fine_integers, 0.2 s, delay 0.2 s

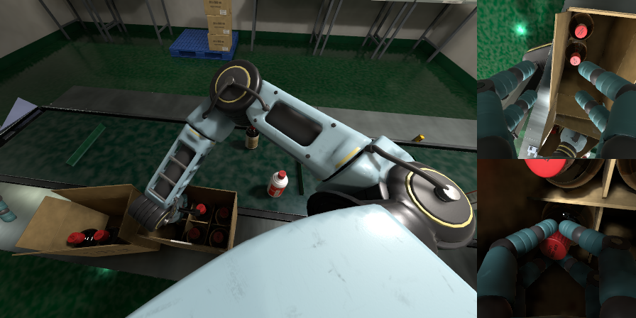R 373 61 924, 34 -9 -94, -73 60 -32, 0, tips 20 -6 130, 19 10 129, -19 4 130, -19 -8 130. L 409 373 1141, -17 1 -98, 93 -34 -17, 44, tips 18 30 131, 19 -30 131, -19 -30 131, -19 30 131. Base. Head -30 56. Camera 116 -33 1483, 48 -28 -83, -50 -87 0
37255,6129,92371,-12484,25606,-3337,36,1971,-634,12973,1857,1022,12949,-1857,417,13030,-1857,-793,13019,40948,37338,114072,-24776,-17373,2054,4378,1837,2994,13107,1857,-3005,13127,-1857,-3020,13147,-1857,3016,13118,0,0,0,-5221,9765

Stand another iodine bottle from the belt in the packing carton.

37223,6082,92274,-12484,25600,-3353,3227,1848,-2491,13101,1857,2332,13137,-1857,2362,13083,-1857,-2547,13088,40956,37317,114073,-24768,-17368,2044,4443,1837,3046,13101,1857,-3046,13121,-1857,-3028,13143,-1857,3022,13113,4,3,3,-5206,9765
